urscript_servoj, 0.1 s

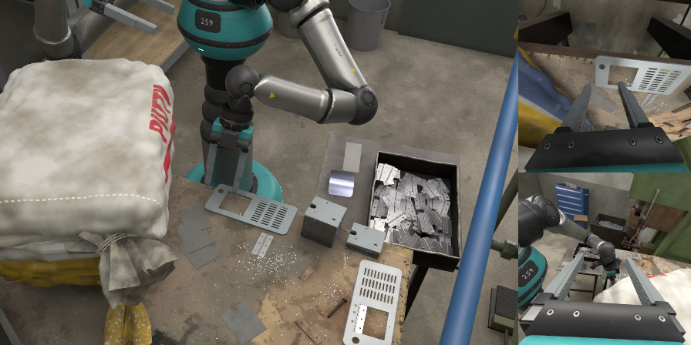R joints 49 28 -9 127 -69 86 -16, 279 1 369, -11 94 -31, 99 14 7, 80. L joints 26 48 -37 135 43 -99 67, 359 159 53, 37 -6 -93, -15 98 -13, 51. Torso joints 187. Camera 1037 506 859, -65 -25 -71, -38 93 2
servoj([0.8488, 0.4820, -0.1552, 2.2189, -1.2010, 1.5042, -0.2815]) # right
rq_move(0) # right
servoj([0.4615, 0.8368, -0.6477, 2.3521, 0.7461, -1.7206, 1.1705]) # left
rq_move(92) # left
set_torso([0.187])

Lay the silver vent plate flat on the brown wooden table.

servoj([0.4924, 0.8115, -0.7321, 2.3479, 0.6691, -1.7366, 1.0938]) # left
